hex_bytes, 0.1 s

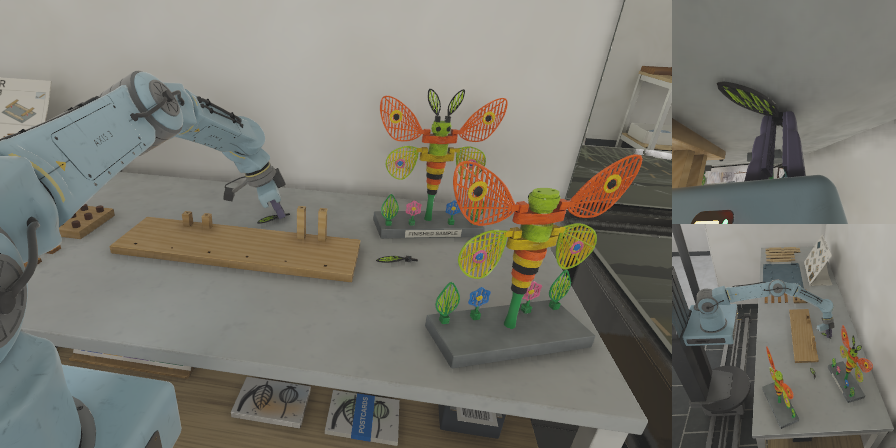R -119 447 951, 40 91 10, -23 0 97, 9. Base. Camera 464, 2 45 89, 100 -4 0

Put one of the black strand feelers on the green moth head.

7F77FF7EE800800800E28800800800
